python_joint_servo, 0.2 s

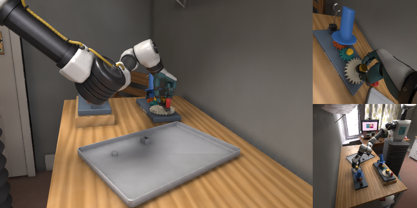R joints 16 46 83 19 -71 42, 474 -597 82, -3 -4 -100, 71 -71 1, 32, tips 15 23 124, 24 70 126, 7 70 125, -10 41 60, -22 39 55. Torso joints 334. Base. Camera -493 -558 354, 96 -1 -29, 0 -100 4
arm.servo_j([0.276, 0.808, 1.453, 0.329, -1.246, 0.724])
arm.gripper.move(0.032)
arm.move_thumb(0.015, 0.023, 0.124)
arm.move_index(0.024, 0.070, 0.126)
arm.move_middle(0.007, 0.070, 0.125)
arm.move_ring(-0.010, 0.041, 0.060)
arm.move_little(-0.022, 0.039, 0.055)
torso.move(0.334)
base.move(0.000, 0.000, 0.000)

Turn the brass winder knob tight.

arm.servo_j([0.190, 0.956, 1.461, 0.720, -1.033, 0.307])
arm.move_ring(-0.010, 0.040, 0.065)
arm.move_little(-0.021, 0.040, 0.057)
